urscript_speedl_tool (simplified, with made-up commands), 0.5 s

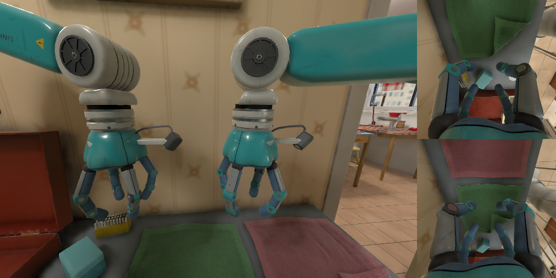R 65 160 212, -1 100 0, -67 -1 -74, 50, tips 0 -32 123, 31 0 123, 0 31 123, -31 0 123. L -142 161 206, 0 100 0, 74 0 -68, 50, tips 0 32 123, 31 0 123, 0 -32 123, -32 0 123. Base. Head 13 13. Camera 1131, 0 23 97, 100 0 0

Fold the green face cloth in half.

right: speedl(in_tool([0.000, 0.001, 0.000, 0.00, 0.00, 0.00]), a=5)
right: rq_move(153)
right: set_thumb([0.000, 0.000, 0.000])
right: set_index([0.000, 0.000, 0.000])
right: set_middle([0.000, 0.000, 0.000])
right: set_ring([0.000, 0.000, 0.000])
left: speedl(in_tool([-0.001, 0.001, -0.001, 0.00, 0.00, 0.00]), a=5)
left: rq_move(153)
left: set_thumb([0.000, 0.000, 0.000])
left: set_index([0.000, 0.000, 0.000])
left: set_middle([0.000, 0.000, 0.000])
left: set_ring([0.000, 0.000, 0.000])
set_base([-0.004, -0.003, 0.034])
set_head([0.00, 0.00])
